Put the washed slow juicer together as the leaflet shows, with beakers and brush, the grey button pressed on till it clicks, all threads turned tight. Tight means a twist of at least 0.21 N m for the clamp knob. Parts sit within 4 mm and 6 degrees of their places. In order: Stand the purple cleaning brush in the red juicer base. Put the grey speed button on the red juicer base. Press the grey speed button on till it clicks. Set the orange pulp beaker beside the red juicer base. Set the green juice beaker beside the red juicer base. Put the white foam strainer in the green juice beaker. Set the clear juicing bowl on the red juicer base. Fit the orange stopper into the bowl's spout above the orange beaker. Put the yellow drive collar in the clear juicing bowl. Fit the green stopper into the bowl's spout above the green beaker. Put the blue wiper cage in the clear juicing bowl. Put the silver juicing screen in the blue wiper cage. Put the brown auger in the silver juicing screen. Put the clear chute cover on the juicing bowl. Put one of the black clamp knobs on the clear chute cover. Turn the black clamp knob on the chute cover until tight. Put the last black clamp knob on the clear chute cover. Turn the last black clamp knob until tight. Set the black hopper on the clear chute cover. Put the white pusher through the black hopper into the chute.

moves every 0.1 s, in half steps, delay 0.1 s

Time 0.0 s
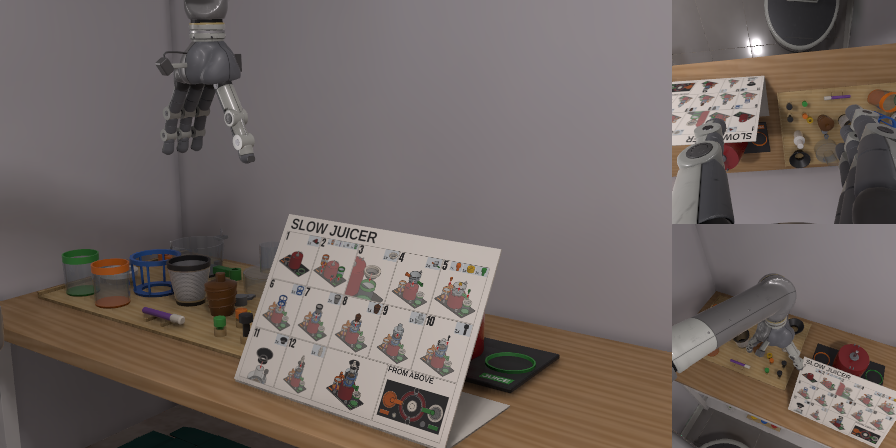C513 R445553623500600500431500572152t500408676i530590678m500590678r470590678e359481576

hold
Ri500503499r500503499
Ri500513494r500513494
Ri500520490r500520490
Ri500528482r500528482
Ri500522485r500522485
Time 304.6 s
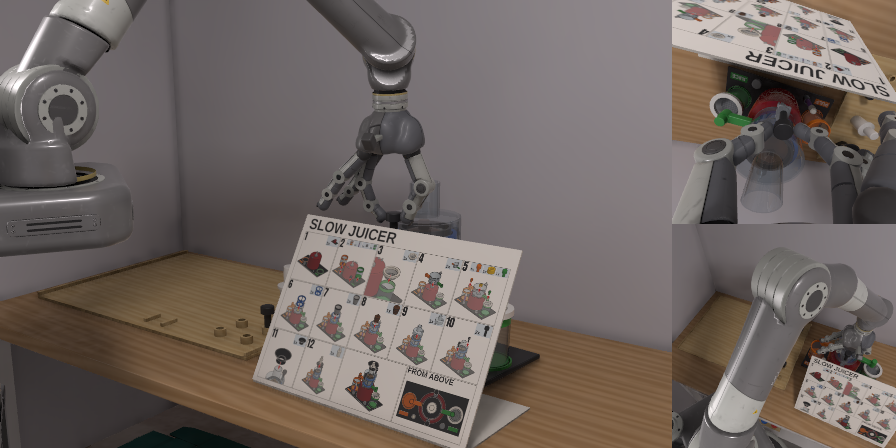C513 R522581620503600505414500550024t500474676i530623658m500522678r470617663e444453595

R500498500500514502500t500514495i500497503m500480493r500504496
R500498500500528500500t500524490i500493506m500466484r500499501
R500498500500536500500t500530486m500457476r500494504
R500498500502540502500i500492506r500493505
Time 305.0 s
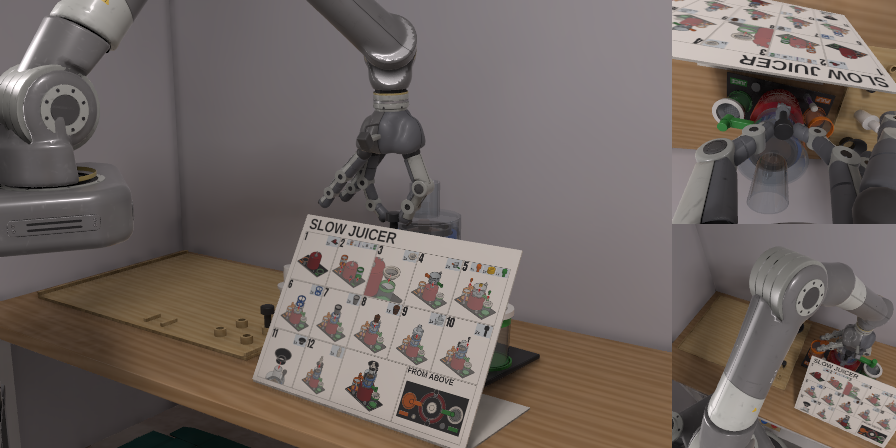C513 R522581620503600505422499563020t500476675i530619662m500520678r470618663e443454597

R500498500502540502500i500492506r500493505
R500498498502538502500i500492506r500492505
R498498500500530500500i500492505r500492505
R498498500500514500500i500495503r500492505
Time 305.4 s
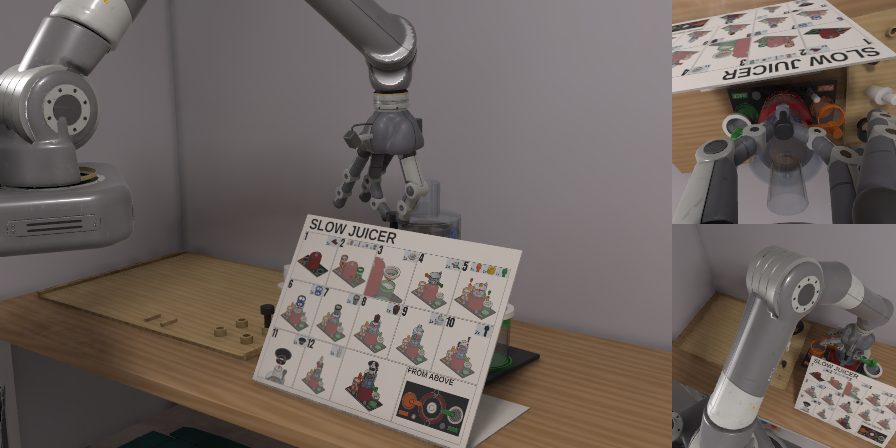C513 R522582620502600505444497583020t500477675i530610669m500520677r470609669e442454599

Ri500498501r500492504
Ri500496502r500494503
hold
Ri500495502r500495502
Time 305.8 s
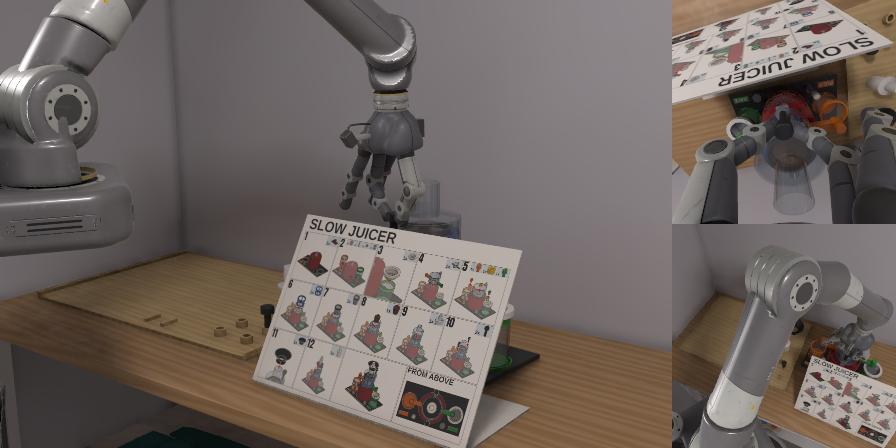C513 R522582620503600505447497585019t500477675i530603672m500520677r470600674e442454599

R500498500500502500500i500496502
R500498500500510500500i500495502r500496502
R498498500500518500500i500495502r500498501
R498498500500520500500
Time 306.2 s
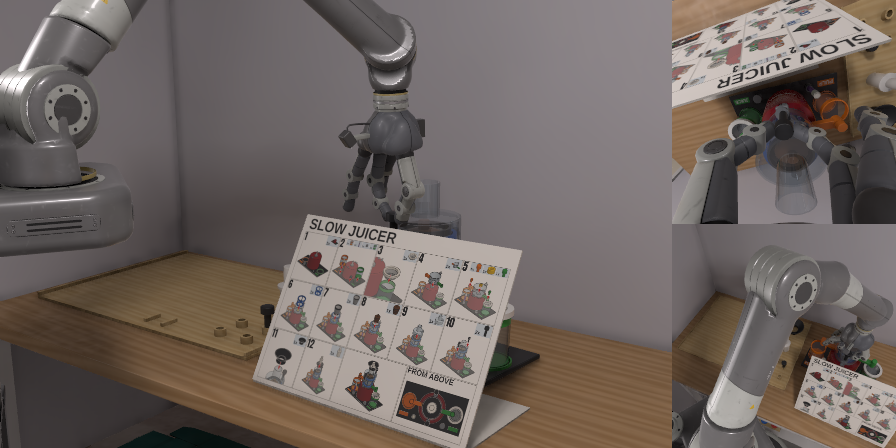C513 R522582620503600505453497588020t500477675i530598675m500520677r470595676e442454600

R500498500502520502500i500497501
R500498500502520502500e496504511
R498498500500516500500
R498498500500508500500
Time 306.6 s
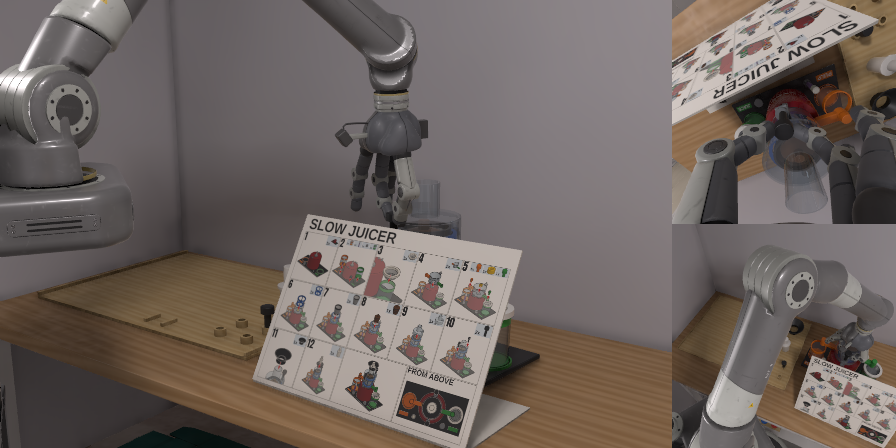C513 R522582620503600504467497594019t500477675i530595676m500520677r470595676e441455602

hold
hold
hold
R498498500500494500500t500515495m500477491
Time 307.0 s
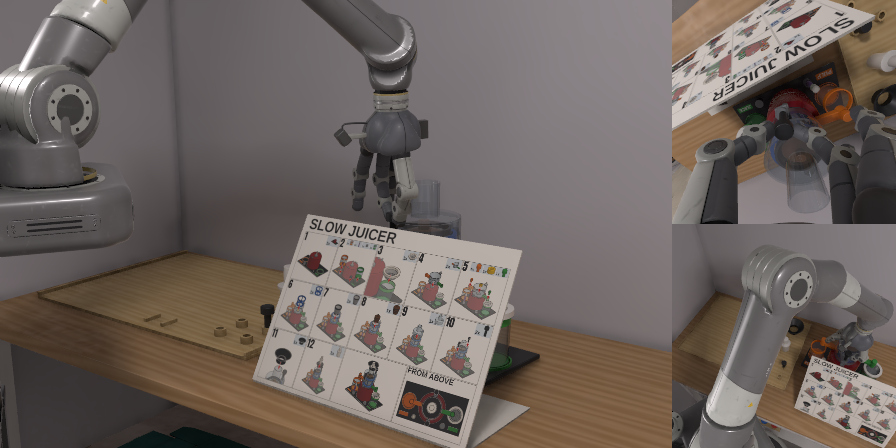C513 R522582620503600505467496594019t500477675i530595676m500520678r470595676e441455602

R498498500500484500500t500501500m500499500
R498498500498456498500t500499500m500501500
R500498500499428496500t500497500m500502500
R500500500499416496500t500497499m500503499
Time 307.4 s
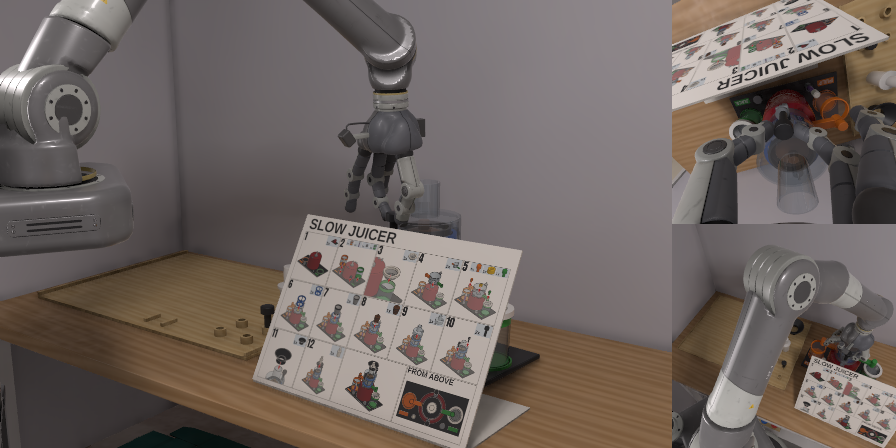C513 R522581620503600505439498579024t500474676i530595676m500522678r470595676e443454598

R500500500497420495500e509496479
R500500500498450498500
Rt500499500i500511494m500502500r500511494
Rt500499501i500520489r500517491
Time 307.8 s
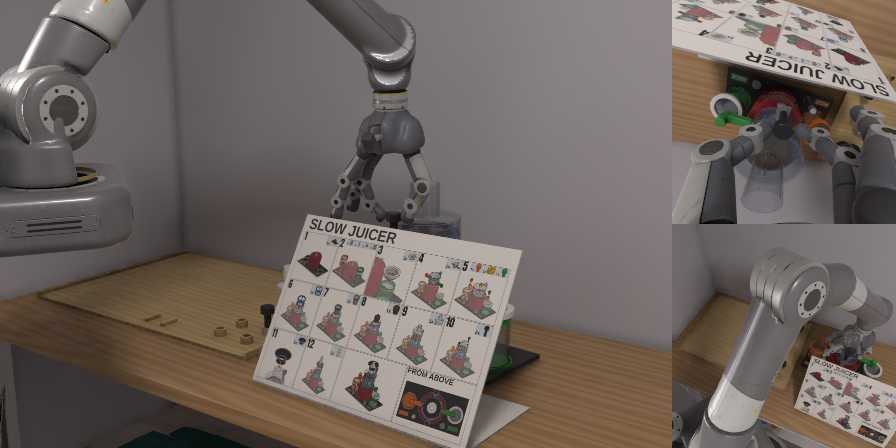C513 R522581620503600505413500550029t500473675i530596675m500525677r470597675e444453595

Rt500499501i500520489m500502501r500517490
Rt500502501i500521485m500497501r500521485
Rt500507500i500513490m500494500
Rt500507498i500506495m500489496r500508494
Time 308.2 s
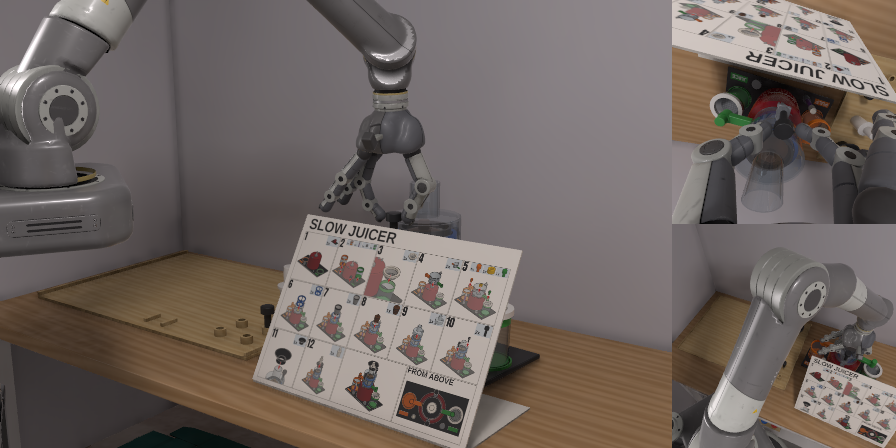C513 R522581620503600505413500550026t500474676i530622660m500524678r470621660e444453595

R500500500500504500500t500501500i500503497m500497500r500504497
R500500500500510500500t500506498i500499500m500490497r500501500
R500498500500522502500t500518494i500495504m500474490r500495504
R500500500500532502500t500528488i500492506m500459479r500493506
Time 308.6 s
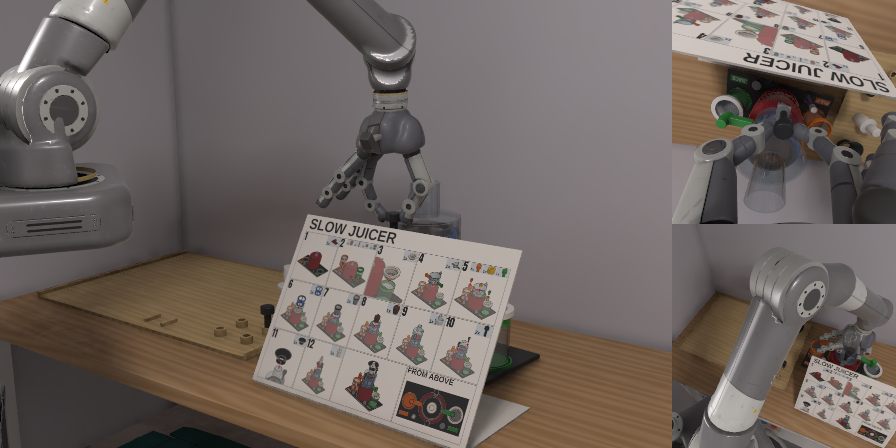C513 R522581620503600505418499557021t500476676i530622659m500520678r470622659e444453596

R500500500502538502500t500529486i500492506m500458476r500492506
R500498500502540502500t500529486i500492506m500458476r500492506
R500498500502540502500i500492505r500492506
R500498500500536500500i500492505r500492505e490502516
